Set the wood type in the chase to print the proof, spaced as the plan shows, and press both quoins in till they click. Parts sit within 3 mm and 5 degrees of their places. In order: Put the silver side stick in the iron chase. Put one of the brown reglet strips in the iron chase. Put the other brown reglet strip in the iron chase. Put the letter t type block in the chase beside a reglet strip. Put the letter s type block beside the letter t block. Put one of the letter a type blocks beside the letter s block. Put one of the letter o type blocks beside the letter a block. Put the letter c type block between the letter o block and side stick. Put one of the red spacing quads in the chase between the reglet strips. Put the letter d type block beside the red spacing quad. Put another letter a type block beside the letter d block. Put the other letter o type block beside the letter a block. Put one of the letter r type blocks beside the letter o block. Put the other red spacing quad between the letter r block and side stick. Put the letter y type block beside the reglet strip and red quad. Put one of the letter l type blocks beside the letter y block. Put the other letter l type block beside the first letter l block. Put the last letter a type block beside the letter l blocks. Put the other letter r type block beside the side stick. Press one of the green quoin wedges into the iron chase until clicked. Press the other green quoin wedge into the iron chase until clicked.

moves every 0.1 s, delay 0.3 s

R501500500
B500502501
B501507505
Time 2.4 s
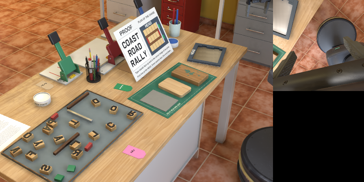C536 R672730758500600500594500535110e735655703

B501515509
B502523514
B502530518
B503537523
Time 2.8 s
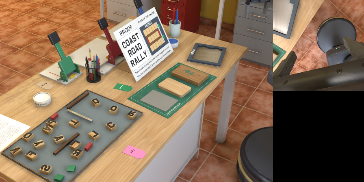C536 R668730756500600500593500536110e732655702

B503543526
B503549530
B503554534
B503559537
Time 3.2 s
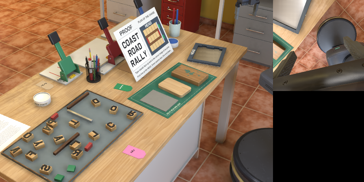C536 R649730747500600500591500542110e716655697

B504563539
B504565540
B503568542
B503571544
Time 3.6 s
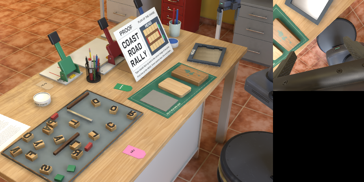C536 R614730725501600500585500553110e690655687

B504572544
B504572544
B503569543
B503568543
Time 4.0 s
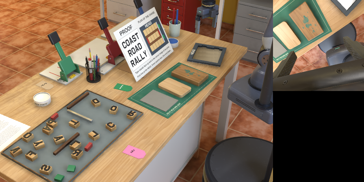C536 R585730702501600500578500563110e662655670

R501499500 B504567541
B504563539
B503559537
B503555534
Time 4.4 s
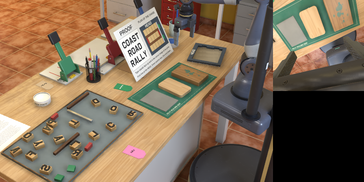C536 R555730671501600500569500572110e636655650

B503550531
B503544527
B503538524
B502531519
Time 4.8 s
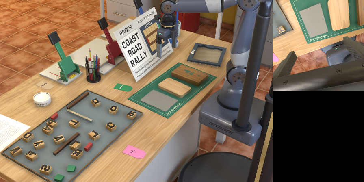C536 R533730641501600500560500580110e617655631

B502525515
B501517511
B501510507
hold
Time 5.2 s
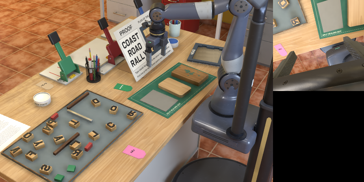C536 R524730627501600500556500583110e607655620

hold
hold
hold
R495499499
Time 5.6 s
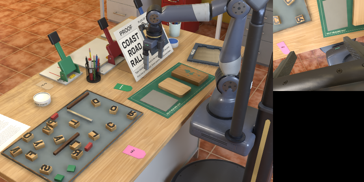C536 R523730624501600500555500583110e606655618

R487498497500500500497
R474498493
R462499489500500500474
R451504486
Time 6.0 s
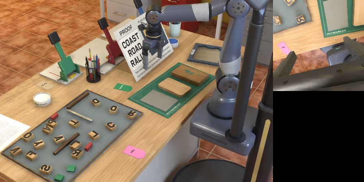C536 R520729624501600500555500583107e603656618

R446510485500500501460
R443517483500500501466
R444523484500500501460
R446529485499500501460
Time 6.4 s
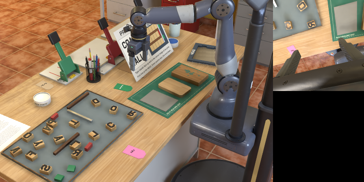C536 R500731618501600500555499584080e583659618

R449533486499500501462
R452535486
R454539487
R457542488
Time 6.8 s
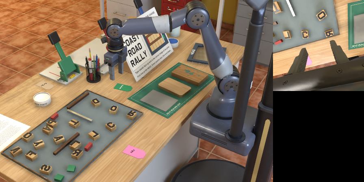C536 R476744610501600500555500583044e559670615

R459542488
R465539490
R472533493
R481523495
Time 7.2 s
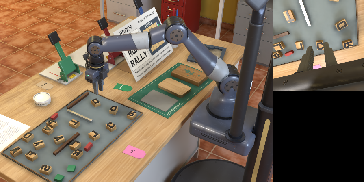C536 R454764604501600500555500584024e539688612

R489514497
R496505499
hold
hold
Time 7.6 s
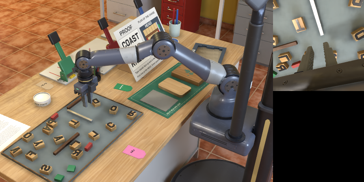C536 R447774602500600500555500584024e530700610

hold
hold
R502498500
hold
R502498500
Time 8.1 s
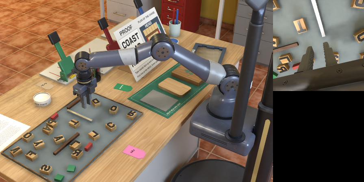C536 R446774602500600500555500584024e530701610

hold
hold
hold
R501503502
R501507504500499500500
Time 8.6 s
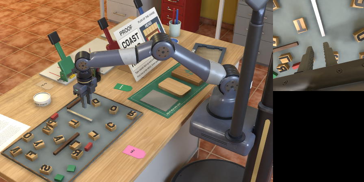C536 R447773602500600500555500584024e530700610

R500514506
R499520508
R500524509
R500523509
R500517507
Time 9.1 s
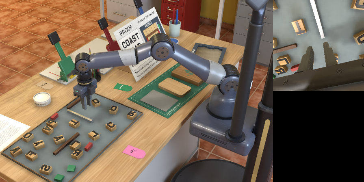C536 R446778603500600500554500584024e529702611

R500509504
R501504502501499501500
hold
R501498500500500500500
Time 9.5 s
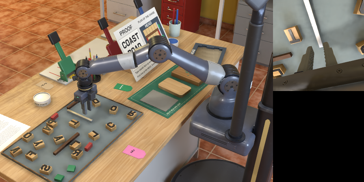C536 R446788607500600500554500584024e527705613

hold
hold
R499502502500500500496
R496506503
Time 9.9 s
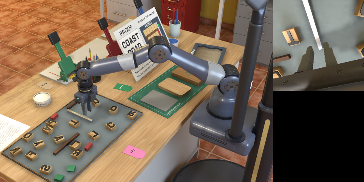C536 R446788607500600500554500584024e527705612

R495508504
R496508503
R498509502
R500510501
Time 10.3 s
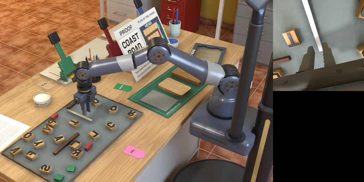C536 R444790608500600500554500584020e526709613

R501511501
R501510501
R501508501
R501506500
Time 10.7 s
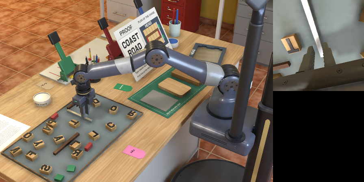C536 R443795608500600500554500584020e524712613

R501505500
R501503500
hold
hold
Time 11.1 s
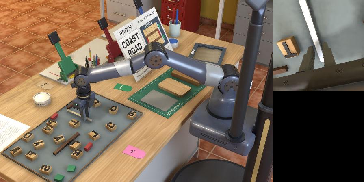C536 R443798609500600500554500584020e524713613

R502499500499500500480
hold
hold
hold
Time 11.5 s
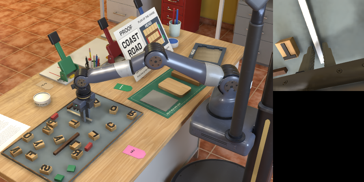C536 R443799609500600500554500584020e524713613

hold
hold
R501492500
R501486501
R502479501
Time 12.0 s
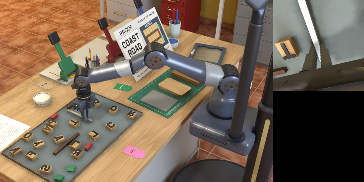C536 R443799609500600500554500584011e524713613

R505476503
R515478511
R526482521501499500500
R538486530
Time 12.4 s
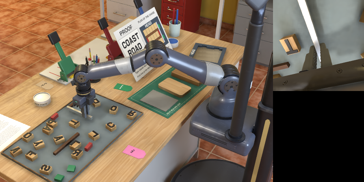C536 R444792609500600499554500584011e526709614

R546490535500499500500
R549492537500498500500
R549493538
R550494539500499499500
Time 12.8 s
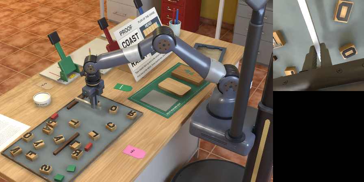C536 R459786621500600500553500585011e536691620

R551494539500498499500
R551493539
R550493539501498500500
R550493539
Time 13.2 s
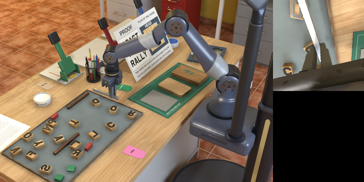C536 R480783638500600500550500586011e550677627

R549494539500499500500
R548495539500498500500
R549495541
R548496541501499499500
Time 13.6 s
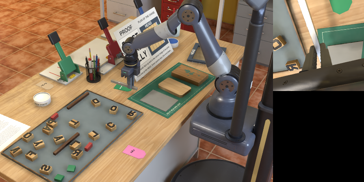C536 R501781655500600500549501587011e564669633

R547496541501498499500
R547497542
R547497543500499500500
R547498544500498499500
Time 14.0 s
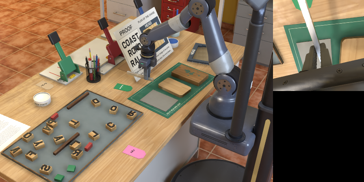C536 R522779673500600500546500589011e576664639

R546498544
R545498544501498500500
R544499544
R544500544501499499500
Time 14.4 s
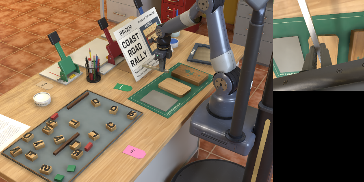C536 R545778694500600499544501590011e585663645

R544500544500498499500
R544500546
R544500547501499500500
R544500547501498499500
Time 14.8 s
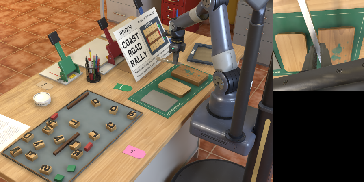C536 R562778711500600499542501591011e591665653

R544500547
R543501546500499499500
R543502547501498500500
R541502546501498500500
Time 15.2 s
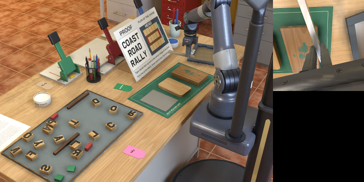C536 R583779734500600499540501592011e597669665

R542502546
R543502547500499500500
R542502546501498500500
R541502546
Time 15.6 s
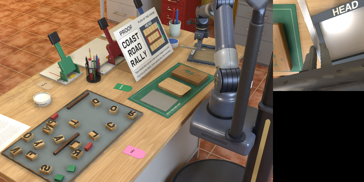C536 R599780751500600499538501593011e605679678

R539502544501498499500
R535502539
R529501532500499500500
R520500522
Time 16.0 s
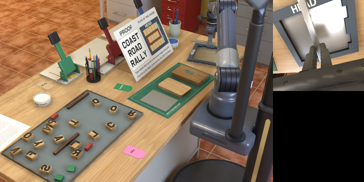C536 R619781774500600500535500594011e613694692

R512500514
R505499506
hold
hold
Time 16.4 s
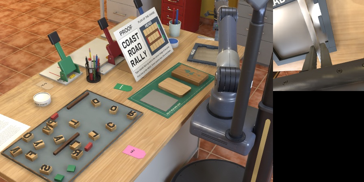C536 R627782783500600499534501594011e618708700

hold
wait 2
R498499498
hold
hold
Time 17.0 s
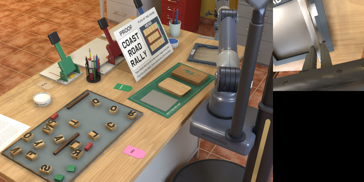C536 R627782783500600499534500594011e618709700

hold
R502504498500500499500
R503509497499499497500
R504512498499499497500
R503514498499500497500
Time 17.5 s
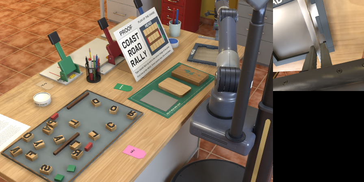C536 R627782783500600500534500594011e618709700

R502516498
R501516499
R501512499
R500509499
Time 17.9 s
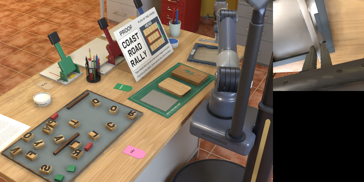C536 R628788782505600498533501594011e617711701

R499508499
R499509499
R498505500
R497501500
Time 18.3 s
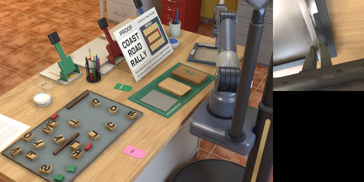C536 R629794782505600498534501594011e618713702

R498500500501499501500
R499502500501499502500
R499504499501500503500
R499505499502500504500
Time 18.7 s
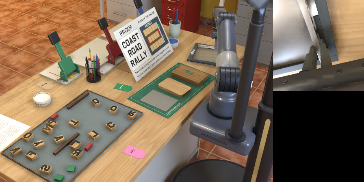C536 R628797782504600498533500594011e617714702

R500504500
R500503501
R500503500
R500501500
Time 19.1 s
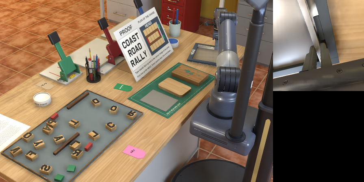C536 R628799782500600500533500594011e619714702

R500500500
hold
hold
R500500499500500500510
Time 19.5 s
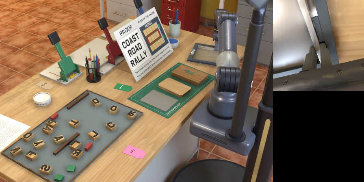C536 R628800783500600500533500595011e619715702

R500500499500500500503
hold
hold
hold
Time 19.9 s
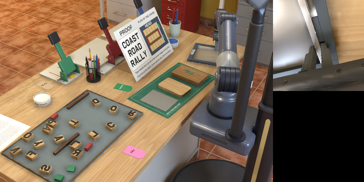C536 R628800782500600500533500594016e619715702

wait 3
R500493499
R499486499
R495479497500499500500
R487474493500497500500
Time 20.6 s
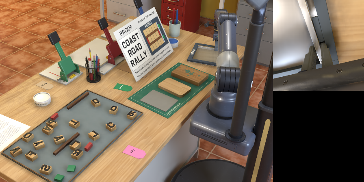C536 R628799783500600500533500594014e619715702

R474474486500494500500
R461476479500491500503
R452479474500489500500
R449482473500488500500
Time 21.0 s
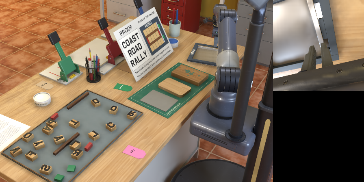C536 R622789780500600500528500596014e616706699

R446486472500488500500
R446490472500488500503
R446494472500488500500
R446497472500488501500
